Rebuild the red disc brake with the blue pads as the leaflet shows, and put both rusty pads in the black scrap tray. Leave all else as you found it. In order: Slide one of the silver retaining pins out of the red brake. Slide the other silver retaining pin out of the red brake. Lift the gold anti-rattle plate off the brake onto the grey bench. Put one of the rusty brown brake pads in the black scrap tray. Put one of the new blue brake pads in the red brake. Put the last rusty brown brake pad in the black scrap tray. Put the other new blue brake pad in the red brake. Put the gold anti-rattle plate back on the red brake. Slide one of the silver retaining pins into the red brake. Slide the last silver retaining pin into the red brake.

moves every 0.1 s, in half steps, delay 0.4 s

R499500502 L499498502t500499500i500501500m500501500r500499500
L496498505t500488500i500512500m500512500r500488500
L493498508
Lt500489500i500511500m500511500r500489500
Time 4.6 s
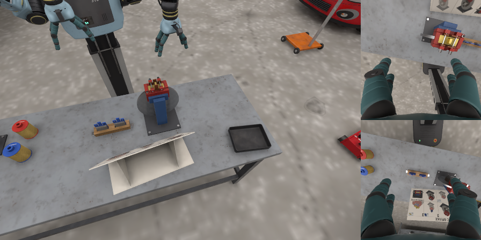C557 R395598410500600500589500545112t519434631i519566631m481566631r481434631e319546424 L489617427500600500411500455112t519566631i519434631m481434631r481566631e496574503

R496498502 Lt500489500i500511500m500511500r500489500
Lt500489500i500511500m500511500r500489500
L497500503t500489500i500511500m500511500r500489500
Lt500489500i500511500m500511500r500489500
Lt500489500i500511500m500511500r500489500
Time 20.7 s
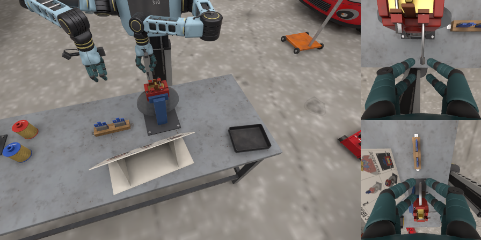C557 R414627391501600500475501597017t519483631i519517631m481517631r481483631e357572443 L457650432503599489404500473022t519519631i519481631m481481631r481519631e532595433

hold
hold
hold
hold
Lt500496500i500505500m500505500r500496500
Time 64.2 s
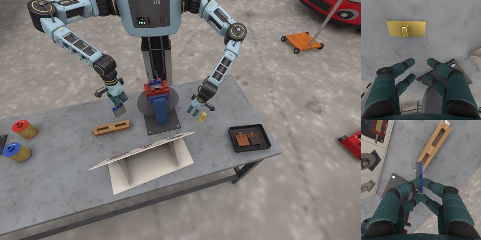C557 R423668391499600497421501561000t519494630i519508630m481505630r481495630e363586433 L518703402473595515452500412022t519519631i519481631m481481631r481519631e567619456

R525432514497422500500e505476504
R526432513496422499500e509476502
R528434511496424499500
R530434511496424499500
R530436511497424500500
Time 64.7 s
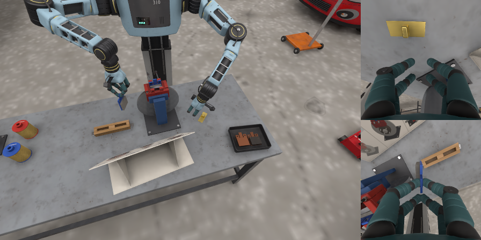C557 R428654394500600495400501509000t519494630i519508630m481505630r481495630e363581434 L518703402473595515452500412022t519519631i519481631m481481631r481519631e567619456

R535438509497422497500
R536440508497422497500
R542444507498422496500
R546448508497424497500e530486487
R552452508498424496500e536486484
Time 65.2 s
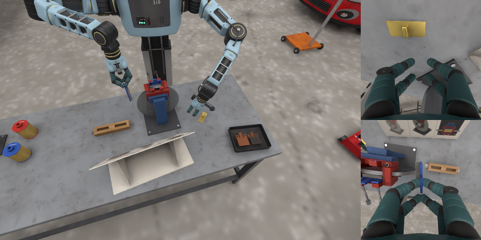C557 R433641396504600493409500459000t519494630i519508630m481505630r481495630e364577435 L518703402473595515452500412022t519519631i519481631m481481631r481519631e567619456

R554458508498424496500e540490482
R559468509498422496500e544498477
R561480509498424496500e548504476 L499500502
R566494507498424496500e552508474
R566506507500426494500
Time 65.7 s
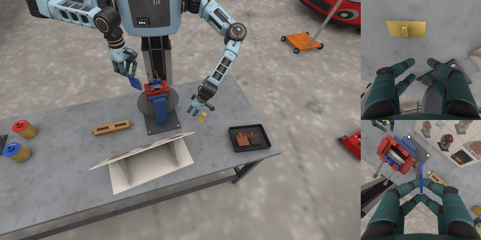C557 R442629397509599495446500416000t519494630i519508630m481505630r481495630e369574433 L518703402473595515452500412022t519519631i519481631m481481631r481519631e567619456

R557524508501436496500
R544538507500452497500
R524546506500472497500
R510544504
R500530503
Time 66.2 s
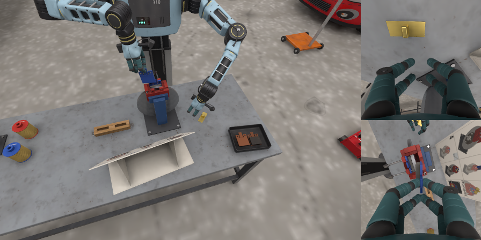C557 R457625399513599501505501400000t519494630i519508630m481505630r481495630e379575428 L518703402473595515452500412022t519519631i519481631m481481631r481519631e567619456

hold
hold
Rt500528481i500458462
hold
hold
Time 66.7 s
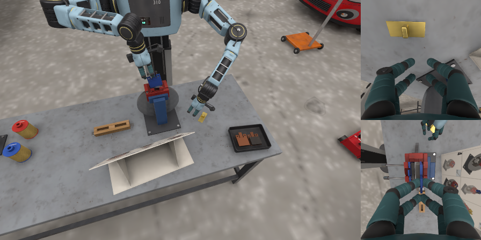C557 R463633399513599505527501404000t519494630i519508630m481505630r481495630e384579425 L518703402473595515452500412022t519519631i519481631m481481631r481519631e567619456

L514496505
L533494508500502500500
L552492511
L560492513500502500500
L553498512500502500500
L539506510
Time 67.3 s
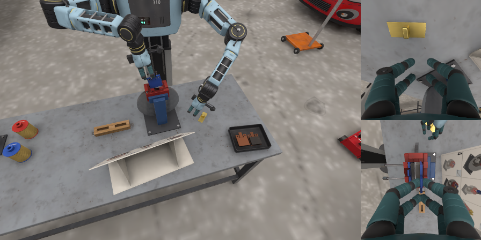C557 R463634399514599504527501404000t519494630i519508630m481505630r481495630e384580425 L519703403473595515452500412022t519519631i519481631m481481631r481519631e567619456

L522508506
hold
hold
hold
hold
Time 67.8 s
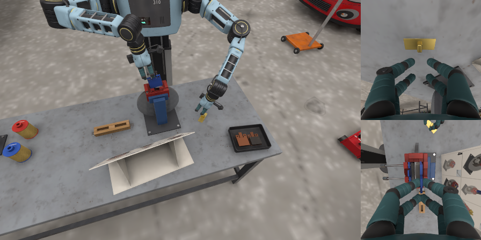C557 R463634399514599504527501404000t519494630i519508630m481505630r481495630e384580425 L530703404473595515451500413022t519519631i519481631m481481631r481519631e571618460

R497502503498500499500 L497502503
R497506503 L497508503
R497510503 L497512503
R499512502497500497500 L499512502
R499512502 L499512502500498500500
R499510502 L499510502
R496508502498500499500 L497510503
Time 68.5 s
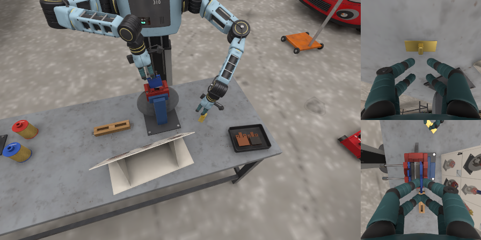C557 R463634399514599504527500404000t519494630i519508630m481505630r481495630e384580425 L530704405473595515451500413022t519519631i519481631m481481631r481519631e571618460

R494504498 L497510503
R493502496 L497512503
L499512502
R497502500499500502500 L499512502
R502506501498500506500 L499512502
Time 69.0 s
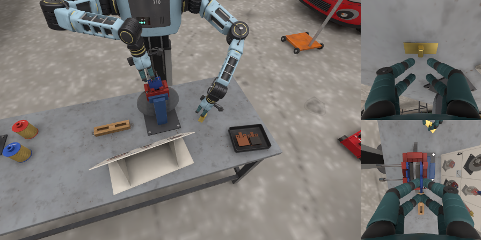C557 R463637399515599503527499404000t519494630i519508630m481505630r481495630e383581425 L530707405473595515452500413022t519519631i519481631m481481631r481519631e570620460

R505508504498500509500 L500512503
R506510505498500509500 L500512503
R506510505498500509500 L499510502
R506510505498500509500 L497510503
R506508505496500507500 L497510503
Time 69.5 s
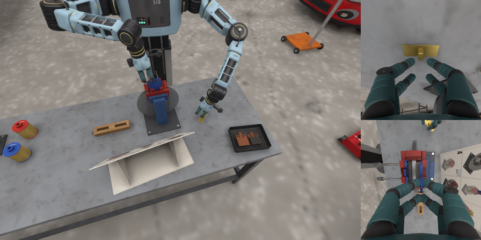C557 R462638398514599502527498404000t519494630i519508630m481505630r481495630e383581425 L530710404472595515452500413022t519519631i519481631m481481631r481519631e569621459

R505508504496500507500 L499512502
R505508507496500507500 L499508502
R503510505498500509500
R503510505t500527481i500457461
R502512504
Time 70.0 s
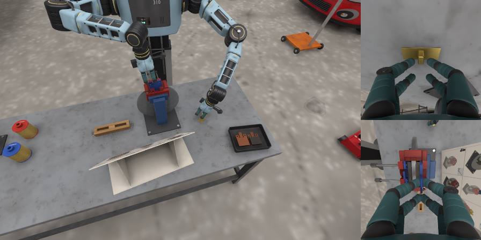C557 R464641399507600500527498404000t519494630i519508630m481505630r481495630e388581424 L530713405473595515452500412022t519519631i519481631m481481631r481519631e568622459

R500512503499500502500
R499512502
R497512503
R497512503
R497512503
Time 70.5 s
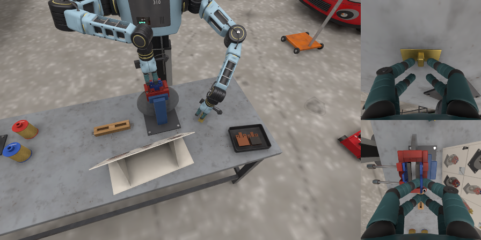C557 R465643399502600499527498404000t519494630i519508630m481505630r481495630e391581423 L530714405473595515452500412022t519519631i519481631m481481631r481519631e568623459

R497510503
R497510503e503500500
R497510503
R499512502
R499512502
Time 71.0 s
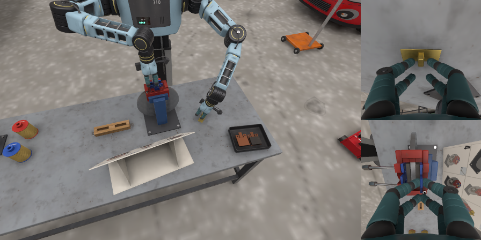C557 R465646399501600498527498404000t519494630i519508630m481505630r481495630e391582423 L530714405473595515452500412022t519519631i519481631m481481631r481519631e568623459

hold
hold
hold
R497500503t500515492i500474484m500477485r500523485 Lt500495500i500505500m500505500r500495500
Rt499500500i500499500m500501500r500501500
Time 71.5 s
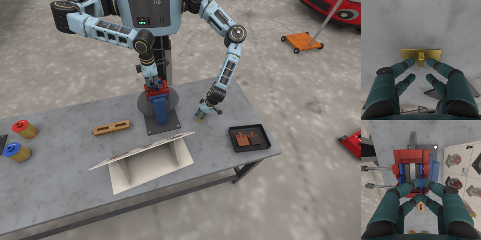C557 R465649399501600498527498404000t519494630i519508630m481505630r481495630e392582422 L530714405473595515452500412022t519519631i519481631m481481631r481519631e568623459

Rt500498500i500502500m500502500r500498500 Lt500495500i500505500m500505500r500495500
Rt500496500i500504500m500504500r500496500 Lt500495500i500505500m500505500r500495500
Rt500494500i500506500m500506500r500493500 Lt500495500i500505500m500505500r500495500
Rt500493501i500506500m500506501r500493501 Lt500495500i500505500m500505500r500495500
Ri500503500m500505501 Lt500501500i500499500m500505500r500495500
Li500500499m500505500r500495500
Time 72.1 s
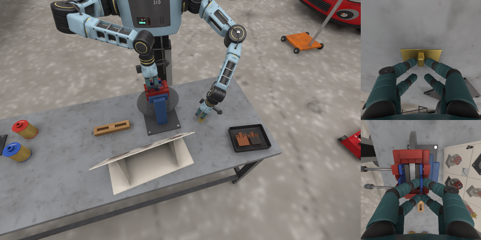C557 R465649399502600498527498404001t518493630i519510631m481507630r481494630e392583422 L530714405473595515452500412014t519515631i519484631m481485631r481515631e568623459

Rm500502500r500498500 Lt500501499m500505500r500495500
Lt500486494i500520491m500516491r500484491
Lt500474486i500536478m500531477r500469477
Rm500501500r500499500 Lt500467478i500545463m500540462r500460462
R497486503 L497484503t500469479i500544464m500539464r500461464
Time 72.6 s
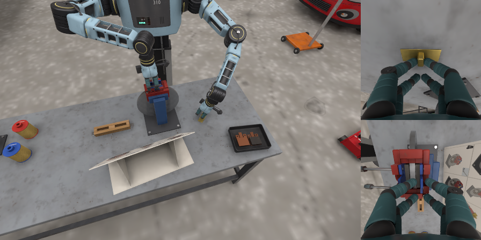C557 R465650399502600498527498404015t518485631i519516631m481513631r481487631e392583422 L530714405473595515452500412010t519513632i519486632m481491631r481508631e568623459

R497462503 L497460503e511476499
R482436500500506500500 L490428502497504497500
R452422497500518500500 L478398504497510495500
R414424491500530500500 L464380508495520490500
R386438487500540500500 L452370509494526489500
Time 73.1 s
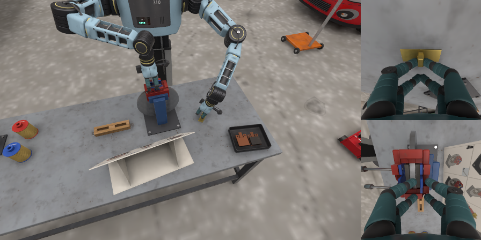C557 R465649399502600498527498404015t518485631i519516631m481515631r481485631e392583422 L530713405473595515452500412005t519510630i519489630m481495630r481504630e568623459

R367456484500544500500 L445368508494528489500
R361470482502548501500e401494546 L442368508494530489500
R359480482502548501500e404500551 L441370509494530489500
R359486482502550501500e409506555 L438372510491532489500
R363490483502548501500e419510556 L434374511491532489500
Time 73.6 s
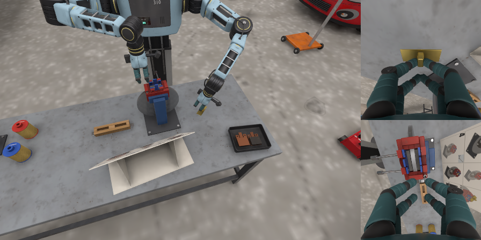C557 R457636398502600498516498401015t518484631i519516631m481515631r481485631e381577426 L527696405477596514446499416004t519510630i519489631m481495630r481504630e573613460

R367490484502546501500 L430374510491532489500
R387490486502538501500 L423378512491530489500
R413492490502530501500 L418382511491530492500
R444494494500520503500 L410392511491530492500t500470481i500544463
R472496499 L402402512488532492500
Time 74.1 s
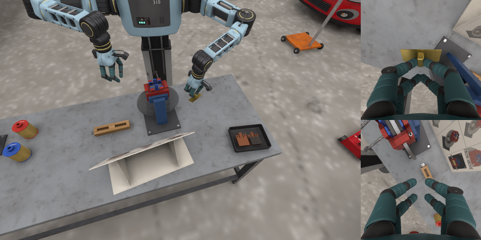C557 R425631394501600498478498402015t518484631i519516631m481515631r481485631e360577438 L514666407489599511427499432004t519510630i519489631m481495630r481504630e572603456

R489498501 L389420514487532494500e421454444
L378442515487532494500e406456444
L375470515487532494500
L379498513488530495500
L400520511489524498500
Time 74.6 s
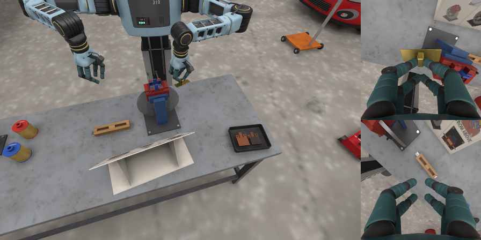C557 R408629391501600498459498409015t518484631i519516631m481515631r481485631e352580445 L496642408498600504414500449004t519510630i519489631m481495630r481504630e562594446

L435534507
L469532505496508502500
hold
L500508503
hold
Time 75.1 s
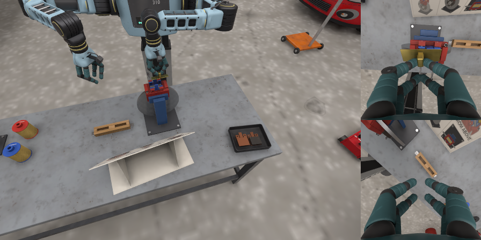C557 R407629391500600498459498409015t518484631i519516631m481515631r481485631e352580445 L471636411503600495405501470004t519510630i519489631m481495630r481504630e542587436

hold
hold
hold
hold
R505498504 L505500504
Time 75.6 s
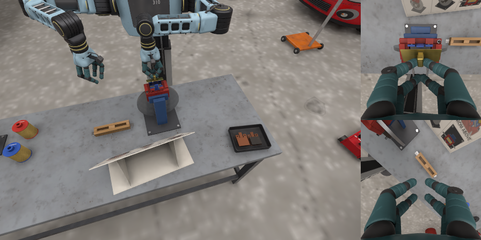C557 R407629391500600498459498409015t518484631i519516631m481515631r481485631e352580445 L466641411502600494404500473004t519510630i519489631m481495630r481504630e539589435

L506500502
R505498504
hold
hold
hold
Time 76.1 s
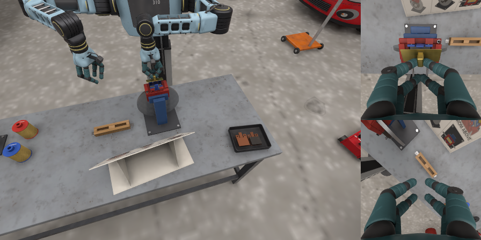C557 R407629391500600498459498409015t518484631i519516631m481515631r481485631e352580445 L466641411502600494404500473004t519510630i519489631m481495630r481504630e539589435

L502500504498500499500
L502504507498502496500t499471482i501544462
L502508507
L500512506
L502512504
L502512504
L503512503
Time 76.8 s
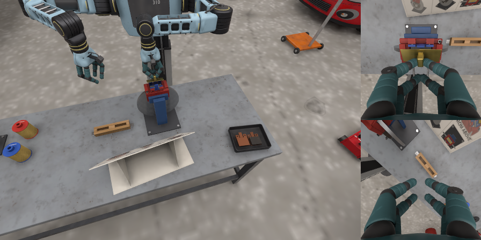C557 R407629391500600498459498409015t518484631i519516631m481515631r481485631e352580445 L467641411503600493404501474004t519510630i519489630m481495630r481504630e539589435

L502514501
L502514501
L500514503498500499500
L503512503500500500500
L503508503504500501500
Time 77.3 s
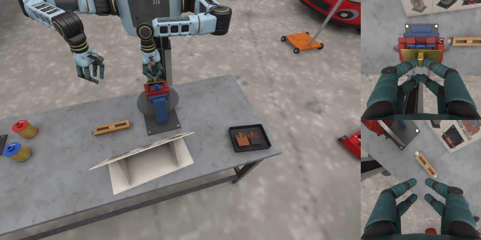C557 R407629391500600498459498409015t518484631i519516631m481515631r481485631e352580445 L467644412504600493403502474004t518510630i519489630m481495630r481504630e539590435

L503504500513500503500
L503498500522500506500
L501496498526500507500
L503496500523500507500
L501498498517500507500
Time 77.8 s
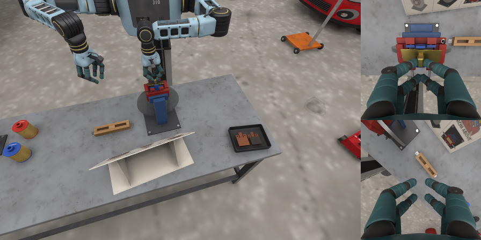C557 R407629391500600498459498409015t518484631i519516631m481515631r481485631e352580445 L467647411504600494403502474004t518510630i519489630m481495630r481504630e539592434

L503502500512500508500
L506506500509500511500
R503498503 L507506498511502515500
L507506498515502516500
L508504497518502516500
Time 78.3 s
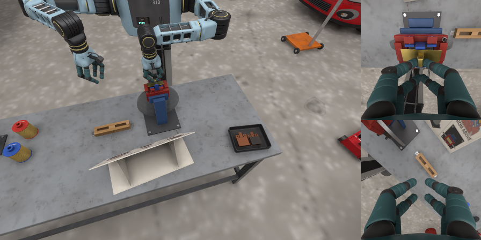C557 R407629391500600498459498409015t518484631i519516631m481515631r481485631e352580445 L467647411499599511403502474004t518510630i519489630m481495630r481504630e538594434

L507504495517502515500
L505502497514500512500
L506502500511500509500
L507502501508500507500
L507504501507502501500i500544461
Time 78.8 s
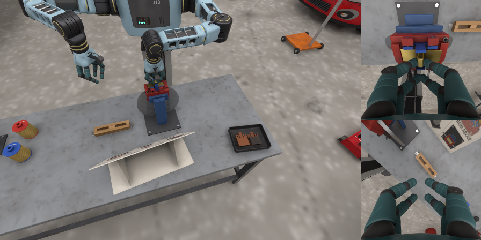C557 R408629391500600498459498409015t518484631i519516631m481515631r481485631e352580445 L467648410490598520403495475004t518510630i519489630m481495630r481504630e541598435

L503506500507500492500
L499508502505500486500
L497508500505500483500
L497508503502500486500
hold
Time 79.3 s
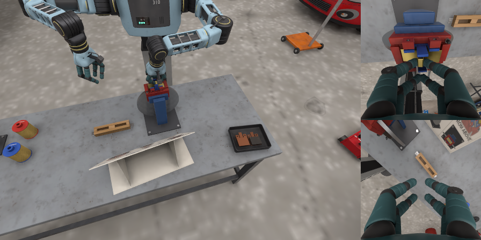C557 R408629391500600498459498409015t518484631i519516631m481515631r481485631e352580445 L468649410485595528403492475004t518510630i519489630m481495630r481504630e542601435

L502502501
L502500501500500500500
hold
hold
L503500503t500476487i500539471m500533474r500467474
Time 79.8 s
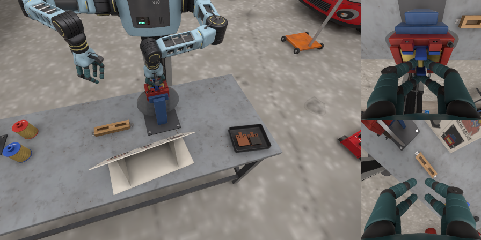C557 R407629391500600498459498409015t518484631i519516631m481515631r481485631e352580445 L467650410494595531403502475004t518510630i519489630m481495630r481504630e536600434

Lt500490496i500517492m500514492r500486492
Lt500501500i500499500m500499500r500501500
Lt500503500i500497500m500497500r500503500
Lt500504500i500495500m500496500r500504500
Lt500508500i500492500m500490500r500510500
Lt500508500i500494500m500490500r500510500
Lt500503500i500497500m500490501r500509501
L503496503m500490502r500507501
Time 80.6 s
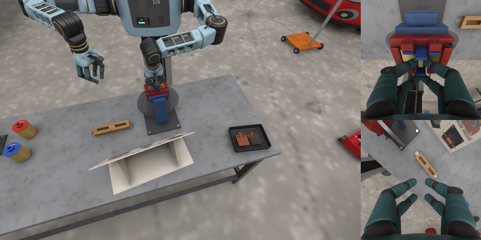C557 R407629391500600498459498409015t518484631i519516631m481515631r481485631e352580445 L468650409494595531403502475008t518512630i519487631m481493630r481506630e536600434

L503480503m500491502
L500458506m500495501
L490450523489500498500m500499500
L479456548478500494500t500500501m500502500
L468476570467498492500
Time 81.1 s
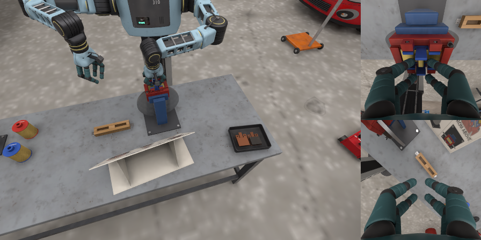C557 R407629391500600498459498409015t518484631i519516631m481515631r481485631e352580445 L468650409494595531403502475023t518519630i519480631m481483630r481518631e536600433

L463494582461498490500
L460506588458498490500
L457512588457498491500
L461520580460498491500
L468530570467498492500
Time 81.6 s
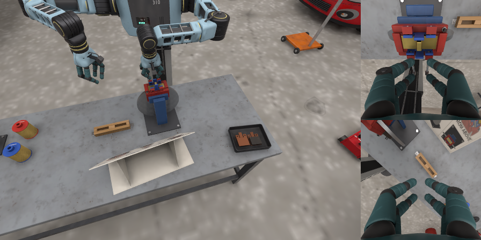C557 R408629391500600498459498409015t518484631i519516631m481515631r481485631e352580445 L465643414495597523403501475022t518519631i519480631m481480631r481519631e537595434

L479544548478500494500
L490554526489500498500
L499556510
L502548504
L502532504
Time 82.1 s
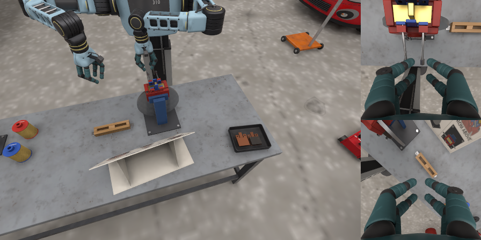C557 R407629391500600498459498409015t518484631i519516631m481515631r481485631e352580445 L456646431503599490404500473022t518519631i519480631m481481631r481519631e531589433

hold
hold
hold
hold
hold
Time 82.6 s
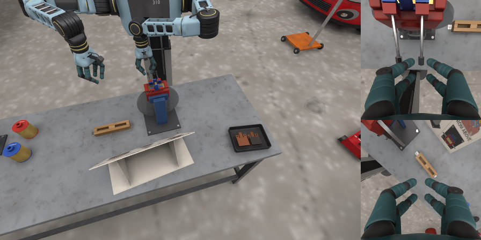C557 R408629391500600498459498409015t518484631i519516631m481515631r481485631e352580445 L455656434505599485404500472022t518519631i519480631m481481631r481519631e527592432

L503500500t500498499i500501500m500502499r500499500
Lt500494498i500506498m500507498r500494498
Lt500495500i500504500m500505500r500496500
Li500503501r500496501
Lt500497501i500502501m500503501r500498501
Lt500495500i500504500m500504500r500496500
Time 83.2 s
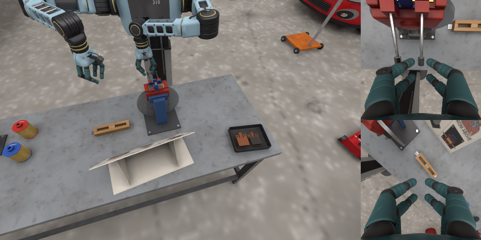C557 R408629391500600498459498409015t518484631i519516631m481515631r481485631e352580445 L455657434504599485404500473021t518518631i519481631m481481631r481519631e527593432

Lt500495500i500505500m500505500r500495500
Lm500505500
Lt500500499i500499500m500504500r500496500
Lm500504500r500495500
Lt500500499m500505500
